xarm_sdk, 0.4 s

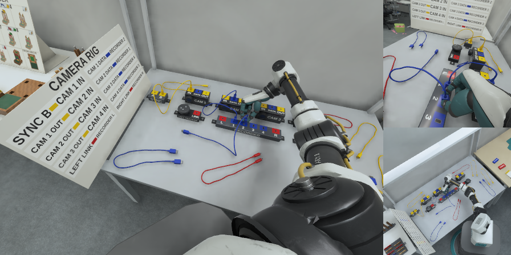R 389 -498 835, -32 32 -89, 74 67 -2, 0, tips 13 36 124, 17 56 125, 7 45 63, -10 43 56, -22 42 51. Base. Head -29 50. Camera 87 -42 1403, 52 -31 -80, -48 -88 3
arm.set_servo_cartesian([388.8, -497.7, 835.0, -178.7, -27.1, 131.8])
arm.set_gripper_position(0)
arm.move_thumb(12.7, 35.9, 123.8)
arm.move_index(16.9, 55.8, 125.4)
arm.move_middle(6.8, 45.0, 62.7)
arm.move_ring(-10.5, 43.0, 55.9)
arm.move_little(-21.8, 41.6, 51.0)
base.move(0.0, 0.0, 0.0)
head.move(-28.6, 49.7)

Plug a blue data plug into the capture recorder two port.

arm.set_servo_cartesian([387.9, -497.1, 828.4, -178.7, -27.1, 131.8])
arm.set_gripper_position(4)
arm.move_thumb(20.7, 63.9, 110.7)
arm.move_index(21.1, 29.6, 112.2)
arm.move_middle(6.7, 44.7, 63.3)
arm.move_ring(-10.6, 42.7, 55.8)
arm.move_little(-21.2, 41.4, 51.2)
base.move(0.1, -0.1, 0.0)
